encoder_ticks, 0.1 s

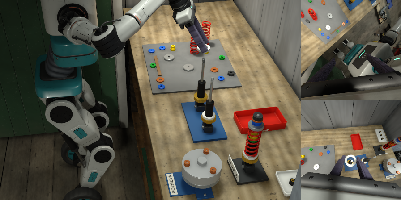R joints 133 67 -107 107 -93 90 -125, 506 -391 308, 47 -15 -87, -32 -95 -1, 46. L joints 144 35 -96 88 -20 104 -145, 276 92 466, -28 -31 -91, -51 -76 42, 128. Torso joints 344. Base. Camera 76 -1685 1124, 14 77 -62, 98 -18 -1
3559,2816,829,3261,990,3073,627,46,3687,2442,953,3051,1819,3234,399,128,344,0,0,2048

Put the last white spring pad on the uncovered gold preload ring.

3516,2852,813,3298,942,3031,640,36,3688,2441,953,3050,1819,3234,399,128,345,0,0,2048
